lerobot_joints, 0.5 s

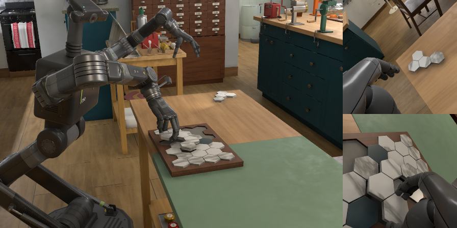R joints 130 35 -116 119 75 -85 115, 491 -157 54, -6 2 -100, 84 -53 -6, 46, tips 16 17 124, 24 78 126, 6 78 125, -10 43 56, -22 42 51. L joints 128 88 -81 107 81 -92 31, 439 484 213, 0 -1 -100, -96 -26 0, 96, tips 15 12 123, 21 -106 124, 4 -106 125, -13 -107 122, -28 -104 102. Torso joints 156. Base. Camera 835 -1503 640, -22 91 -34, 97 22 -3
{"right_j1.pos": 130.2, "right_j2.pos": 34.6, "right_j3.pos": -116.5, "right_j4.pos": 119.4, "right_j5.pos": 74.7, "right_j6.pos": -84.9, "right_j7.pos": 115.4, "right_grip.pos": 48, "right_thumb_x.pos": 16.0, "right_thumb_y.pos": 16.8, "right_thumb_z.pos": 124.4, "right_index_x.pos": 24.4, "right_index_y.pos": 78.1, "right_index_z.pos": 125.6, "right_middle_x.pos": 6.4, "right_middle_y.pos": 78.0, "right_middle_z.pos": 125.4, "right_ring_x.pos": -10.2, "right_ring_y.pos": 43.0, "right_ring_z.pos": 56.1, "right_little_x.pos": -22.1, "right_little_y.pos": 42.1, "right_little_z.pos": 50.5, "left_j1.pos": 128.1, "left_j2.pos": 88.2, "left_j3.pos": -81.0, "left_j4.pos": 107.1, "left_j5.pos": 81.1, "left_j6.pos": -92.2, "left_j7.pos": 31.4, "left_grip.pos": 100, "left_thumb_x.pos": 15.0, "left_thumb_y.pos": 12.0, "left_thumb_z.pos": 123.1, "left_index_x.pos": 21.1, "left_index_y.pos": -105.7, "left_index_z.pos": 124.2, "left_middle_x.pos": 4.0, "left_middle_y.pos": -106.2, "left_middle_z.pos": 125.3, "left_ring_x.pos": -12.5, "left_ring_y.pos": -106.9, "left_ring_z.pos": 121.5, "left_little_x.pos": -28.1, "left_little_y.pos": -104.4, "left_little_z.pos": 102.2, "t1.pos": 155.9, "forward.pos": 0.0, "left.pos": 0.0, "turn_left.pos": 0.0}

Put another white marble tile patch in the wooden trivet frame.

{"right_j1.pos": 128.9, "right_j2.pos": 34.4, "right_j3.pos": -117.0, "right_j4.pos": 119.7, "right_j5.pos": 73.0, "right_j6.pos": -84.5, "right_j7.pos": 116.7, "right_grip.pos": 33, "right_thumb_x.pos": 18.9, "right_thumb_y.pos": 49.9, "right_thumb_z.pos": 115.3, "right_index_x.pos": 22.7, "right_index_y.pos": 60.7, "right_index_z.pos": 122.4, "right_middle_x.pos": 5.8, "right_middle_y.pos": 61.3, "right_middle_z.pos": 121.1, "right_ring_x.pos": -10.6, "right_ring_y.pos": 42.4, "right_ring_z.pos": 56.0, "right_little_x.pos": -21.4, "right_little_y.pos": 41.3, "right_little_z.pos": 50.9, "left_j1.pos": 128.1, "left_j2.pos": 88.2, "left_j3.pos": -81.0, "left_j4.pos": 107.1, "left_j5.pos": 81.1, "left_j6.pos": -92.1, "left_j7.pos": 31.4, "left_grip.pos": 100, "left_thumb_x.pos": 15.0, "left_thumb_y.pos": 12.0, "left_thumb_z.pos": 123.1, "left_index_x.pos": 21.1, "left_index_y.pos": -105.7, "left_index_z.pos": 124.2, "left_middle_x.pos": 4.0, "left_middle_y.pos": -106.2, "left_middle_z.pos": 125.3, "left_ring_x.pos": -12.5, "left_ring_y.pos": -106.9, "left_ring_z.pos": 121.5, "left_little_x.pos": -28.1, "left_little_y.pos": -104.4, "left_little_z.pos": 102.2, "t1.pos": 156.0, "forward.pos": 0.0, "left.pos": 0.0, "turn_left.pos": 0.0}
